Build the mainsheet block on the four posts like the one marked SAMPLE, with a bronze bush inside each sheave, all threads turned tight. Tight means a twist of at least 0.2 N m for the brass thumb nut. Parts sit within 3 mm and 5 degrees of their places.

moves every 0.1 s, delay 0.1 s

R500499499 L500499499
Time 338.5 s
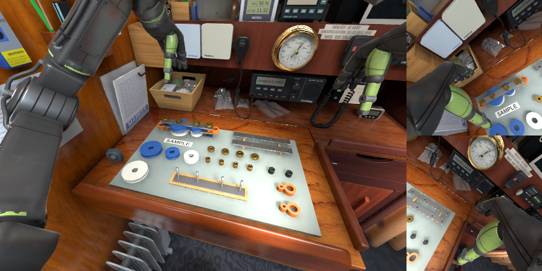C540 R579538331500600501524499597096t515488623i521606624m504606625r487607622l472604602e619528257 L482537367500600500475500403096t515512623i521394624m504394625r487393622l472396602e424540319 E514539

E493497
E475490
E448479
E417466
E388454
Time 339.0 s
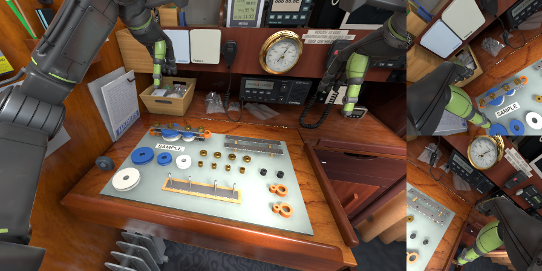C537 R566539339500600501511499599096t515488623i521606624m504606625r487607622l472604602e615529271 L465539363500600500488500401096t515512623i521394624m504394625r487393622l472396602e413541308 E507536

E364444
E347437
E337433
E333432
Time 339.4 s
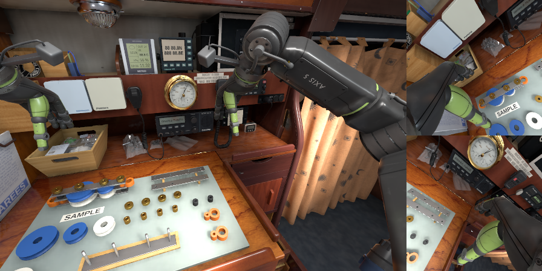C523 R494545355500600501455499589096t515488623i521606624m504606625r487607622l472604602e572534325 L396544319500600500545500411096t515512623i521394624m504394625r487393622l472396602e383546245 E473523

E338434
E350439
E370446
E395456
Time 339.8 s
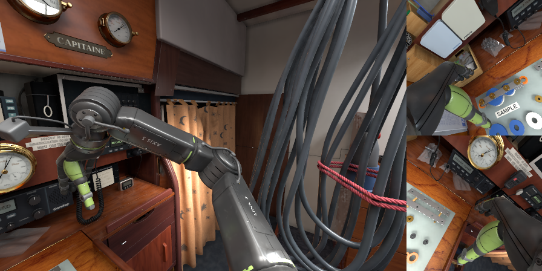C507 R414551321500600500408499540096t515488623i521606624m504606625r487607622l472604602e493541348 L361551232500600500591500459096t515512623i521394624m504394625r487393622l472396602e398553166 E434507

L501499499 E425469
R501499499
hold
hold
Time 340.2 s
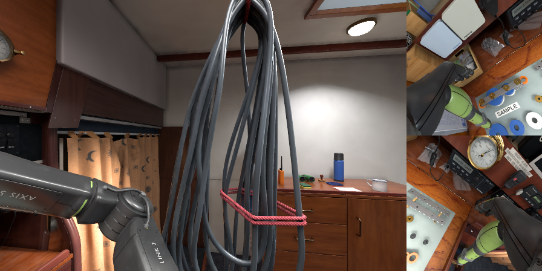C499 R388554290499600500400499509096t515488623i521606624m504606625r487607622l472604602e455544340 L367554188500600500599500490096t515512623i521394624m504394625r487393622l472396602e422556137 E416499

hold
hold
hold
hold
R496499491
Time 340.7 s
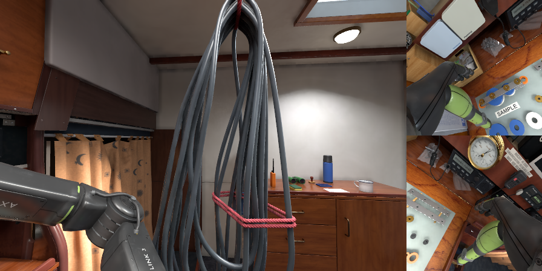C499 R388555288499600500400499508096t515488623i521606624m504606625r487607622l472604602e454544339 L367554187500600500600500491096t515512623i521394624m504394625r487393622l472396602e423556137 E415499

R491499480
R484499467
R479499458
R476499453
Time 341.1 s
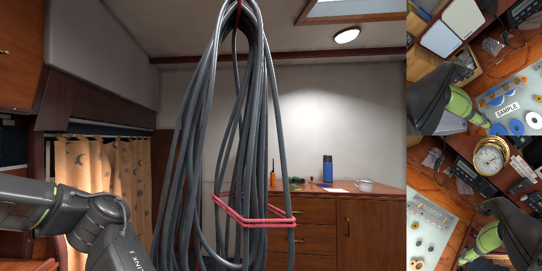C499 R381555275500600500400500508096t515488623i521606624m504606625r487607622l472604602e446541330 L367554187500600500600500491096t515512623i521394624m504394625r487393622l472396602e423556136 E415499

R476499452
R476499452
R477498454
R482498462
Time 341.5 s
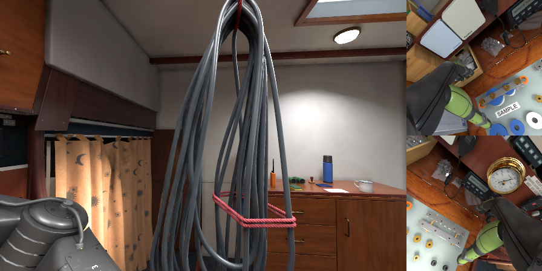C499 R370555253500600500400500508096t515488623i521606624m504606625r487607622l472604602e436538311 L368554187500600500600500491096t515512623i521394624m504394625r487393622l472396602e424556137 E415499

R487499472
R493499486
hold
hold
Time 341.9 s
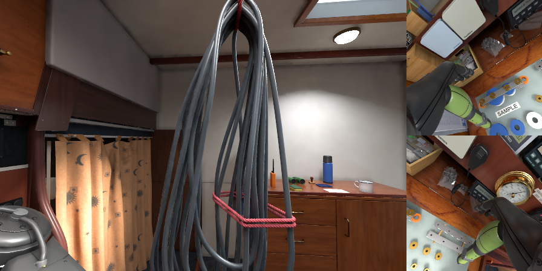C499 R367555247500600501400500508096t515488623i521606624m504606625r487607622l472604602e434537303 L368554187500600500600500491096t515512623i521394624m504394625r487393622l472396602e424556137 E415499

hold
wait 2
R502498501
hold
hold
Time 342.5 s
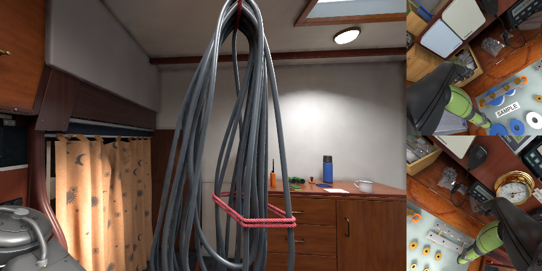C499 R367554247499600500400499508096t515488623i521606624m504606625r487607622l472604602e434537303 L368554187500600500600500491096t515512623i521394624m504394625r487393622l472396602e424556137 E415499

hold
B497500500
B489500500
B476499500
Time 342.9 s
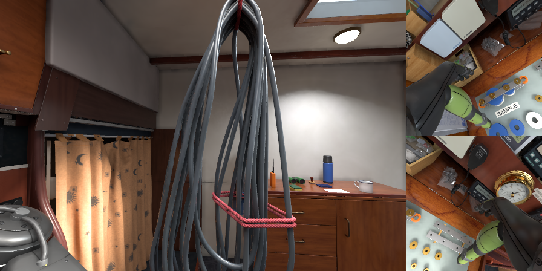C499 R367555247500600500400500508096t515488623i521606624m504606625r487607622l472604602e435536303 L368554187500600500600500491096t515512623i521394624m504394625r487393622l472396602e425556137 E415499

B464498500
B453498500
B445498500
B439498500
